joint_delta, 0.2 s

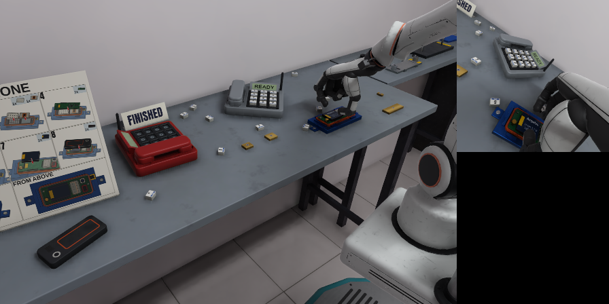R joints 38 -12 135 31 37 -67, 463 -181 46, 2 8 -100, 99 -15 1, 25, tips 24 34 155, 24 98 157, 9 62 106, -14 57 94, -31 56 85. Torso joints 385. Base. Camera -55 822 616, 57 -59 -56, -71 -71 2

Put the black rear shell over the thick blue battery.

R501496497487509508501t500500500i500500500m500500500r500500499l500500500 B500500500
